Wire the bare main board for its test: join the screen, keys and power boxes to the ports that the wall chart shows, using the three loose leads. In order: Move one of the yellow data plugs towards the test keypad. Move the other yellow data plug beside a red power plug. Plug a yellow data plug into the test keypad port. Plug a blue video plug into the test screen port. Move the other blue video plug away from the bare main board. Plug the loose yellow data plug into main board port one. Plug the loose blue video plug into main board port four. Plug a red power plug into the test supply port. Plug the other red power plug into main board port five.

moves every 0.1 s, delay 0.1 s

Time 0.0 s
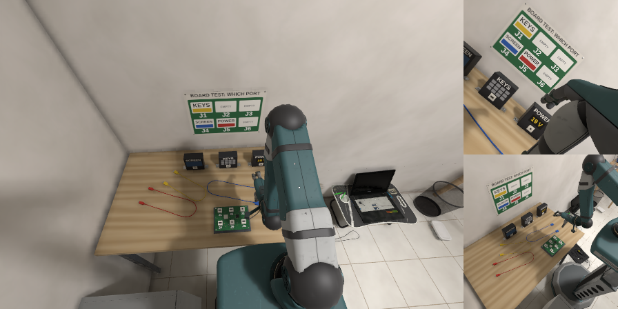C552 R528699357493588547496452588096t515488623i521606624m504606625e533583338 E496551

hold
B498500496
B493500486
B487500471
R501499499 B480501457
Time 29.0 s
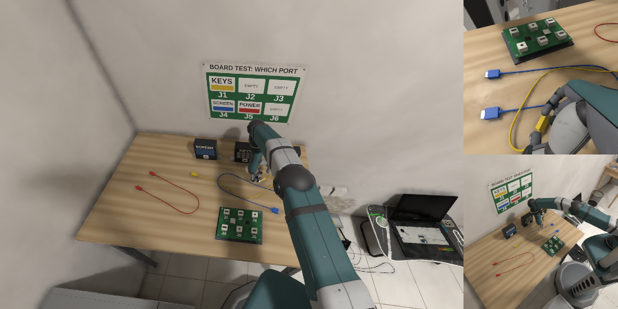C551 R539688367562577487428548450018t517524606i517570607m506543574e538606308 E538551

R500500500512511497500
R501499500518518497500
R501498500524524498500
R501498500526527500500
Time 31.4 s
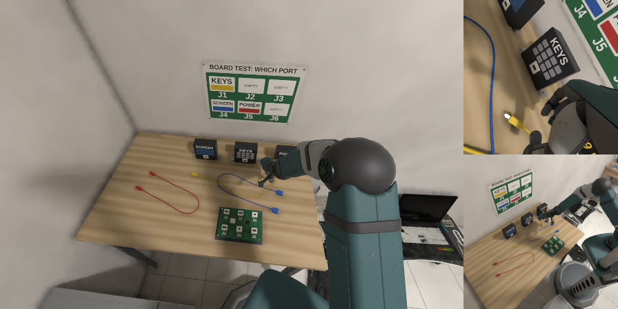C551 R541687369518598505470500595017t517524606i517569608m506543574e547563289 E538551

hold
R499500500
R489500503500502503500
R477500507500504506500
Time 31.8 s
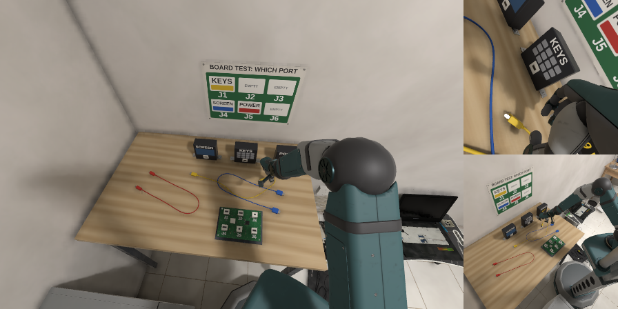C551 R541687369518598505470500595017t517524606i517569608m506543574e547563289 E538551

R462500510501505509500
R451500511501506512500
R445500510500507513500
R444500508500507514500
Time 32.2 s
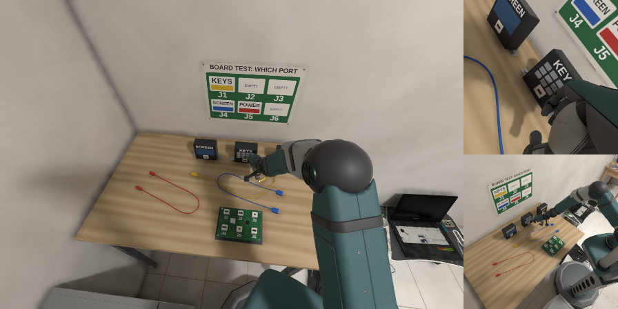C551 R523687374503600505479496598017t517524606i517569608m506543574e541566291 E538551

R444500506499507514500
R443500503499507514500
R443501501499506514500
R443500499498506513500
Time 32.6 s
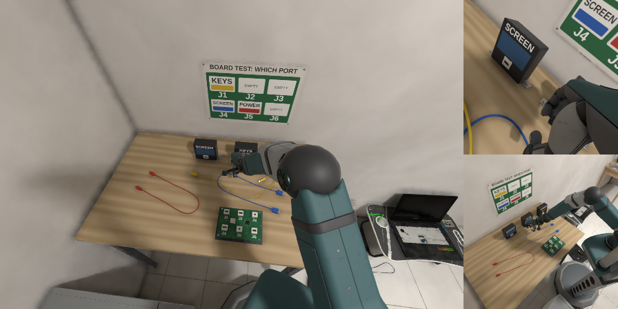C551 R499688376483598504490494599017t517524606i517569608m506543574e532570292 E538551

R443500497497506513500
R445500495498505513500
R455500494498504511500
R467500495498503508500
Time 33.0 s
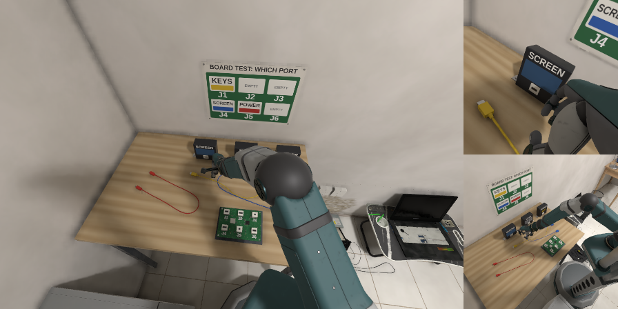C551 R475688376465594503499497600017t517524606i517569608m506543574e522575292 E538551

R483500496
R494499498
hold
hold
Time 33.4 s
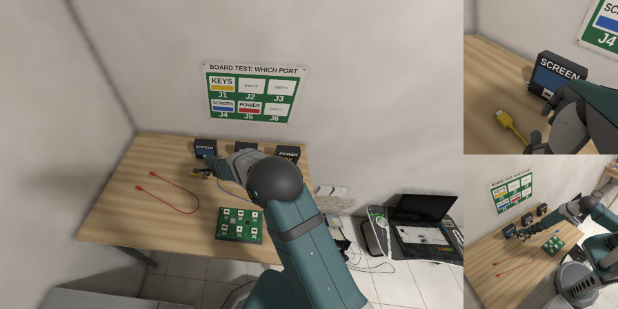C551 R468688374461592502501499600017t517524606i517569608m506543574e518576291 E538551

R494503501500499499500t500497500i500503500
R487506502500497499500
R479510502500495498500t500498500
R475512502499494497500
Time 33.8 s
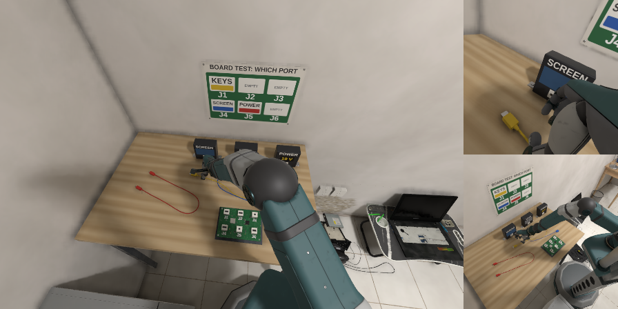C551 R464689375462592501498499600021t517522606i517572608m506543574e517578291 E538551

R477513501499494497500
R482512500500495498500
R488510500
R493509500500499500500
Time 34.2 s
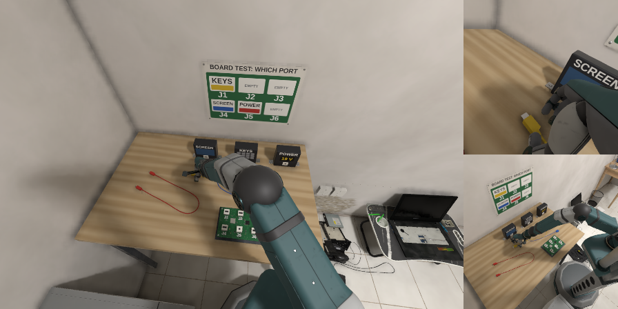C551 R456695375466594497491500600021t517522606i517572608m506543574e512586293 E538551

R497509500
R499507500
R500504500
hold
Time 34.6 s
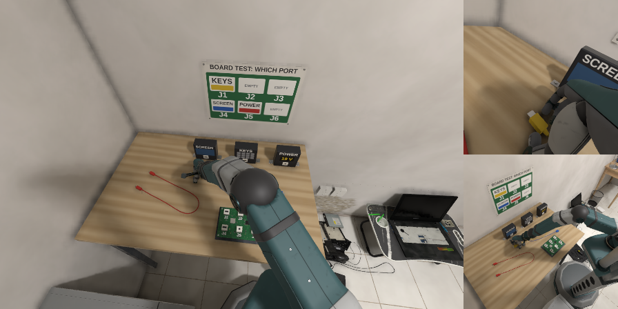C551 R454698375466594496490500600021t517522606i517572608m506543574e511589294 E538551

hold
Rt500505500i500495500
hold
Ri500495500
Ri500495500
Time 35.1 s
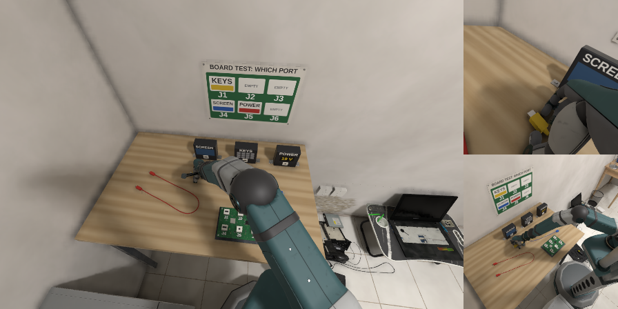C551 R454698376466594497490500600016t517525606i517569608m506543574e511590294 E538551

Rt500501500i500495500
Rt501502500i501495500
Rt501503500i501495500
Rt501504500i501495500
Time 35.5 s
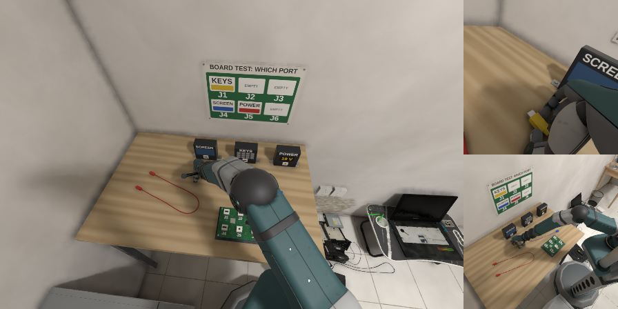C551 R454698376466594497490500600011t517528606i518563608m507543574e511590294 E538551

Rt500504500i500497500
Rt500503498i500496497m500500499
Rt500507496i501492495m500500497
Rt501511494i502488493
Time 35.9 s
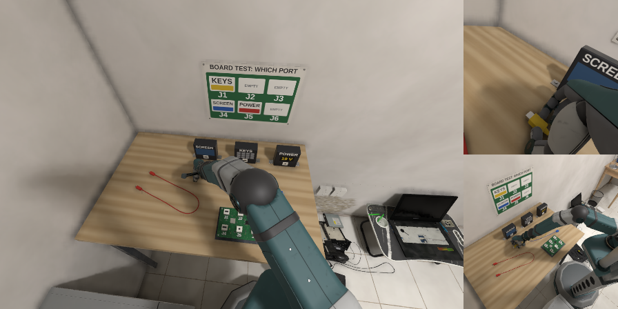C551 R454698376466594497490500600007t517530607i518560608m507543574e511589294 E538551

Ri502489494m500500497
R500501499t502512495i503487494m500500497
R500502500m500500497
R500502500i502486493m500500497
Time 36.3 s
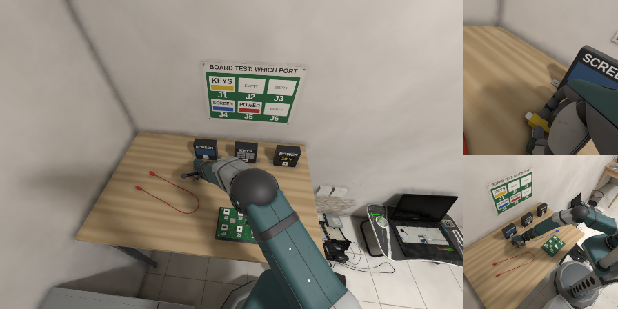C551 R454698376466594497490500600005t517532606i519560608m507543570e511590294 E538551

Rm500500497
hold
Rm500500497
R501500499
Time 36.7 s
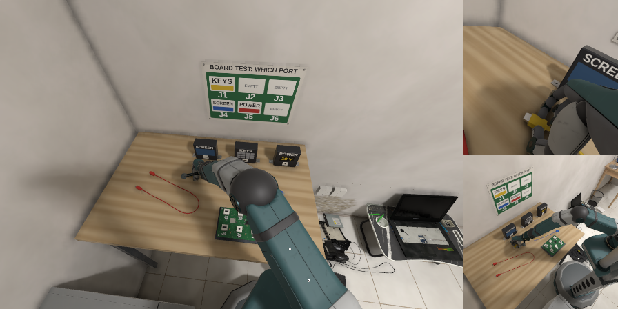C551 R454698376466594497490500600004t517533606i520560609m507543566e511590294 E538551

R503489498500499498500
R506477496499496495500t503511494m500501498
R518472490498489488500
R530475483497482481500
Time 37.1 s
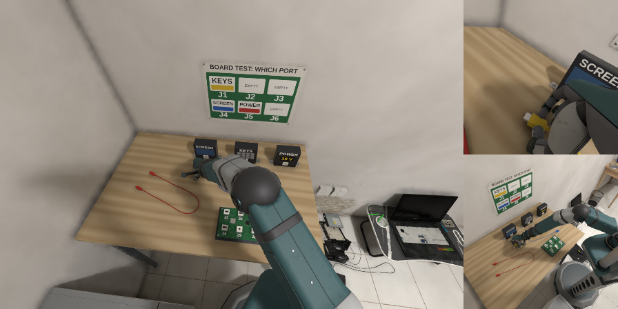C551 R456694375469595495487501599004t517532606i520560609m507544564e512585292 E538551

R535483480495478478500
R536491479494476478500
R537497479493475479500
R537499478491474480500
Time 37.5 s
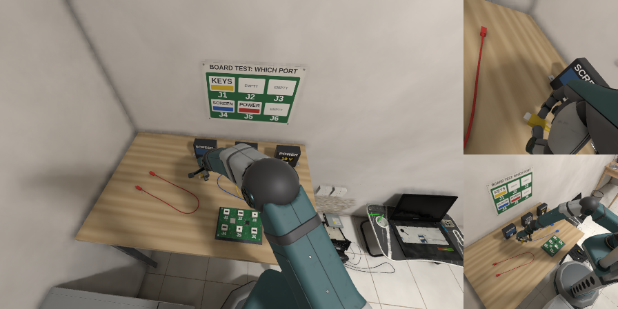C551 R468687367496599487465511593005t518532607i520560609m507544563e517575289 E538551

R536499477490473482500
R535500477490473484500
R535500480489472486500
R535500484488472487500
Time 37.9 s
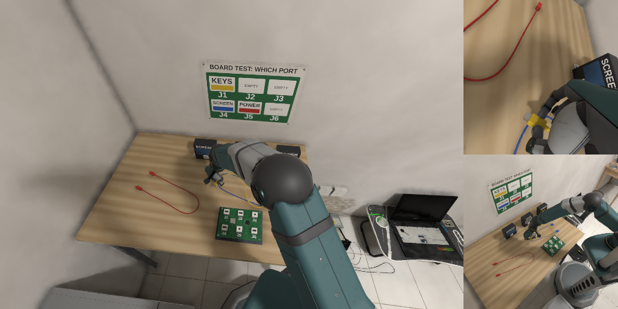C551 R487686356533592480436537567005t518532607i520560609m507544563e520571288 E538551

R535500490486472489500
R535501496485472490500
R537501504484472493500
R539501511483472495500
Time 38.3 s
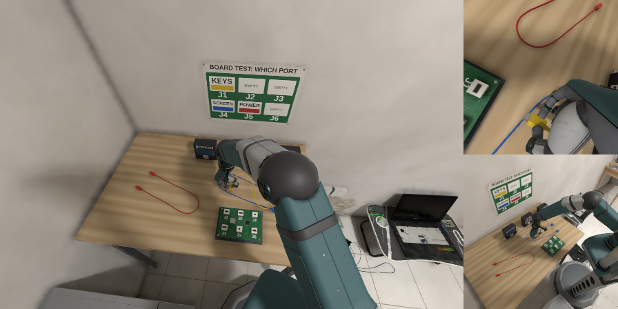C551 R502686351556581483424558528005t518532607i520560609m507544563e523572291 E538551

R542501517482473497500
R543502520481473500500
R544505520480474503500
R542509518481476505500
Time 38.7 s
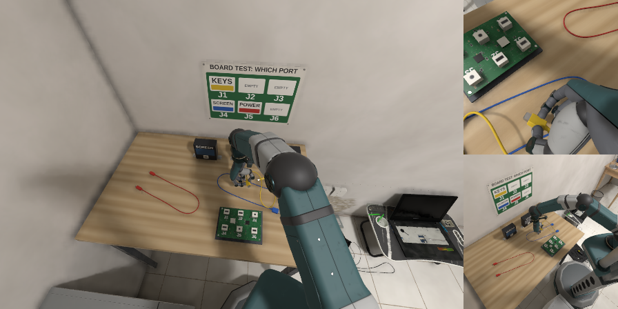C551 R519686357565575487424563486005t518532607i520560609m507544563e530585300 E538551

R534516515485482506500
R524522512489489505500
R515521508
R509516505498500501500
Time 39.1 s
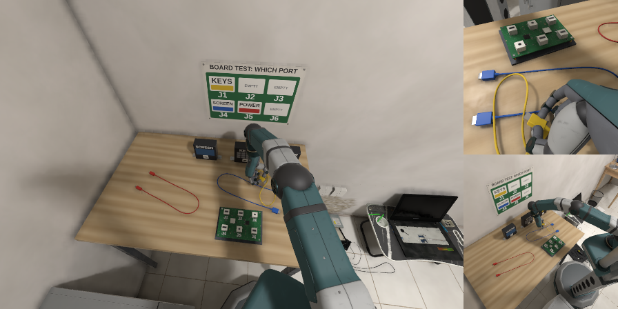C551 R537692365562578488430547447005t518532607i520560609m507544563e537607308 E538551

R503508502
R500503501
hold
R498503500
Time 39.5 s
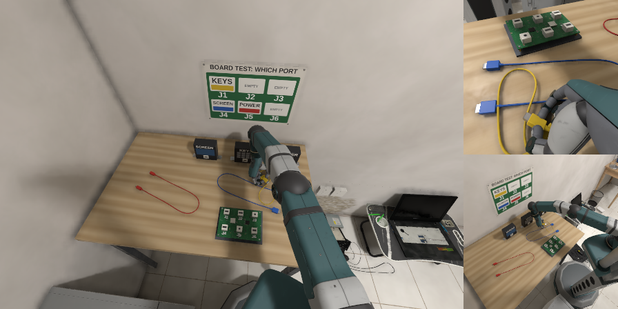C551 R540696367561578487429546446005t518532607i520559609m507544563e539615309 E538551

hold
Rt503509496i501488493
R496503500t501504498i500495497
R495503500501501499500t500499500i500501500
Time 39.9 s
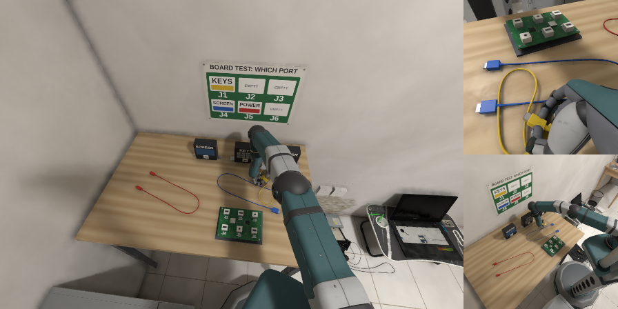C551 R540696367561578487429546446005t518532607i520559609m507544563e539615309 E538551

Rt500497501i500503500
R495502500t500495500i500506500
R496501500t499491499i499513500m500499504
R497499499t498490499i498515500m500498507
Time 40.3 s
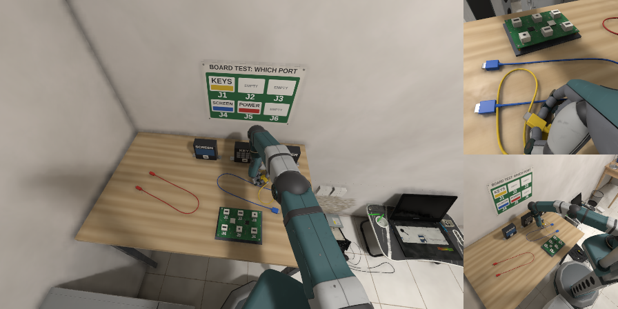C551 R539696367561578487429546446008t518529607i520560608m507544563e539615309 E538551

R497496499t499497499i496514500m500499509
R497492499t500501500i496510500
R497486500i496506500m500501504
R498480500i499499500
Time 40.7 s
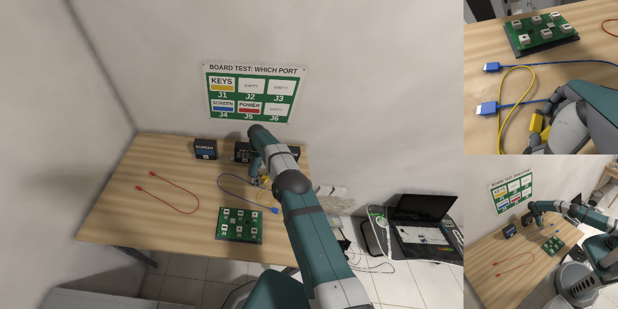C551 R539694366561578487429546447022t517522606i517575607m507543572e539612308 E538551

R499484499i501495501m500500502
Ri501494501
R500499500
Ri500498500
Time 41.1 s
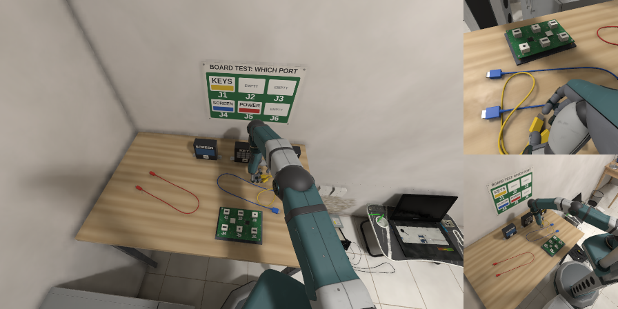C551 R539688366561578487429547447020t517523606i517572608m507543574e538607308 E538551

Rt500499500i500501500
R501500500504505499500
R502500500509511497500
R503499500515518496500
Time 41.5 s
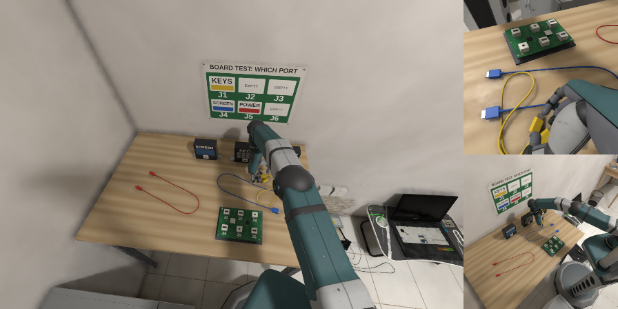C551 R539688366562578487428548450020t517523606i517571608m507543574e539606308 E538551

R505498501520525496500
R506498501522529497500
R506498500521529499500
R506498500521530501500
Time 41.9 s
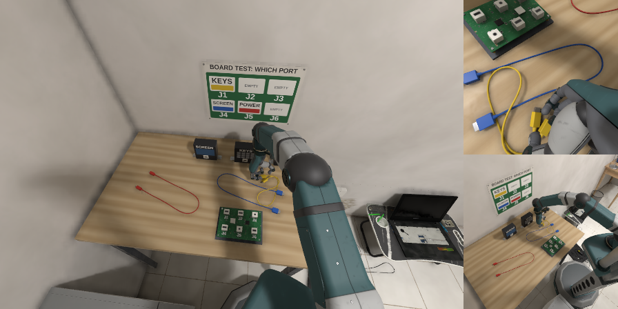C551 R540688367562577486422560484020t517522606i517572608m507543574e541588303 E538551

R506498501521530503500
R505498500521530505500
R504498500521530507500
R504498500520529508500
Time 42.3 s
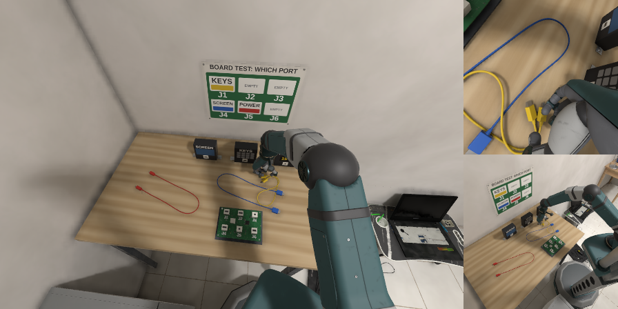C551 R542688367552584484428554544020t517522606i517572608m507543574e544573296 E538551

R505499500520528510500
R504499500521528512500
R504499500520527514500
R504499499517522513500
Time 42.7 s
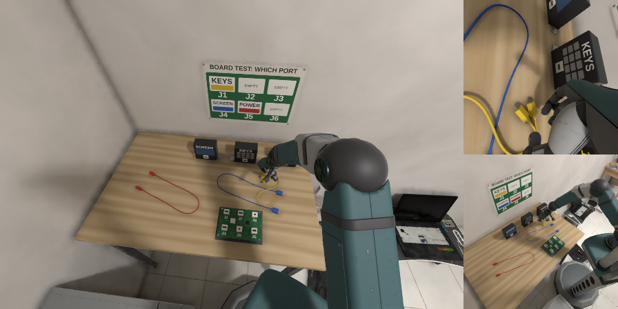C551 R543687367534594492451525583020t517522606i517572608m507543574e547564290 E538551

R503500499513516510500
R501500500508509506500
hold
hold
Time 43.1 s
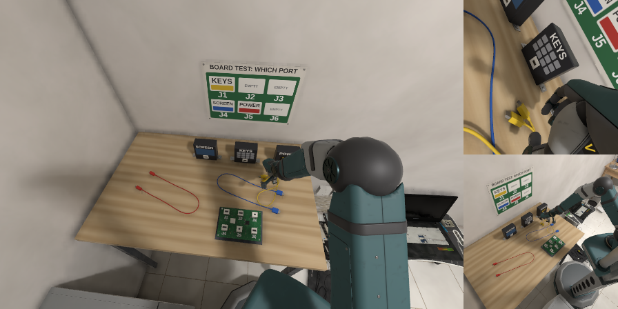C551 R544687367518598505471501596020t517522606i517572608m507543574e548562288 E538551

hold
hold
R498505500500500500500
R495512500500500501500
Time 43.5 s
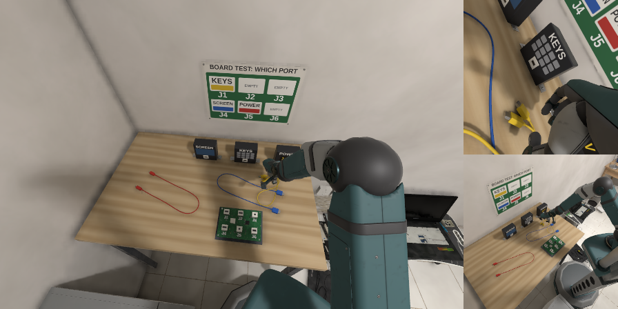C551 R544688367518598505472500596020t517522606i517572608m507543574e548562289 E538551

R493516500
R493517499500500501500
R496515499
R498512499
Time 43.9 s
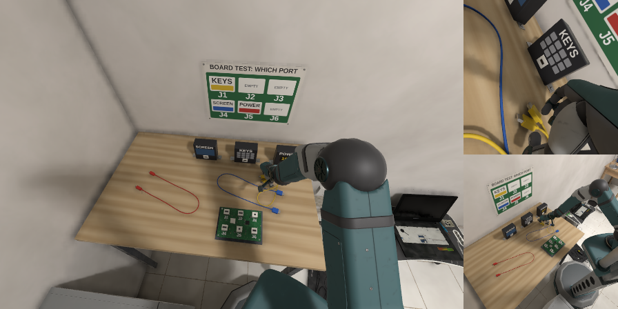C551 R541694367517598505472500596020t517522606i517572608m507543574e547566292 E538551

R499509499
R499508499
R500508499
Rt500505500i500497502
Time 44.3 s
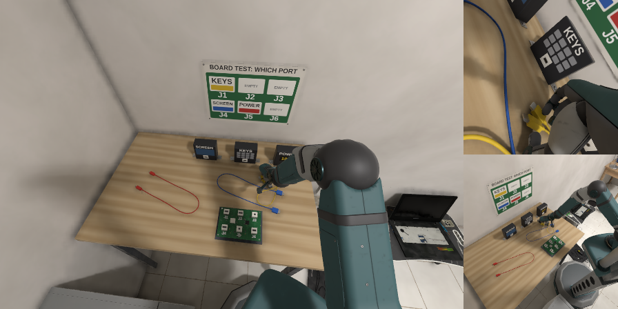C551 R541697368516598506472499596020t517522606i517570606m507543574e547569294 E538551

hold
Ri500497503
Rt500503500i500497503
hold
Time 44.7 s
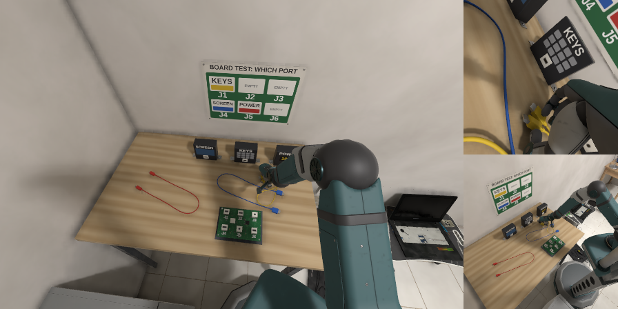C551 R540697368516598506472499596013t517527607i518567605m507543574e547569294 E538551

Rt500497500i500497502
Ri500497502
Ri500497502
Ri500497502
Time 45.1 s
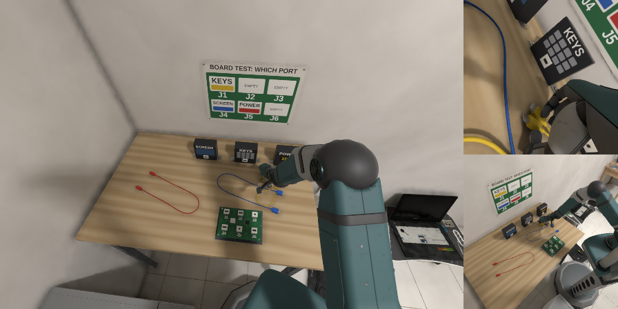C551 R540697368516598506472498596013t517526607i518564606m507543574e547569294 E538551

Rt500502500i500501502
Rt500507498i500498500m500500498
Rt501511496i501494498m500500497
Rt501513495i501490497m500500497
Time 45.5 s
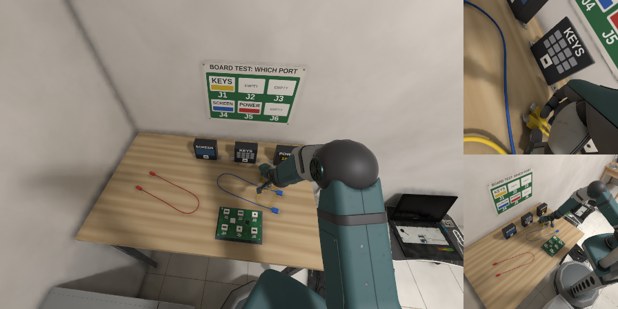C551 R540697368516598506472499596010t517528606i518563605m507543573e547569294 E538551

Rt501511496i501492498m500500497
Rt501510497i501494500m500500497
Rm500500497
Rt501506498i500498503m500500497
